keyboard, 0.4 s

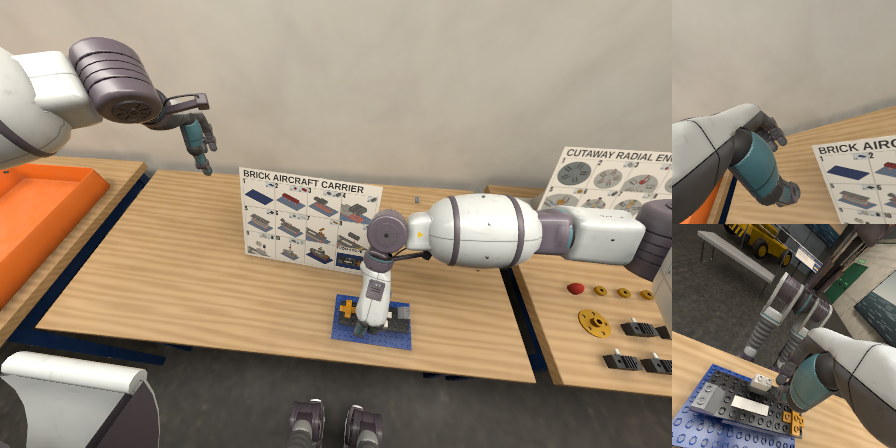R 82 630 153, -5 100 -5, -30 -6 -95, 2, tips 22 46 153, 30 67 154, 5 71 155. L -321 384 482, 0 100 0, 24 0 -97, 69, tips 21 -13 153, 30 -103 155, 6 -102 154. Base. Camera 734, 0 81 58, 100 0 0

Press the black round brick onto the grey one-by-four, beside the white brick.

R> d2 f5 e1 x2 L> x1
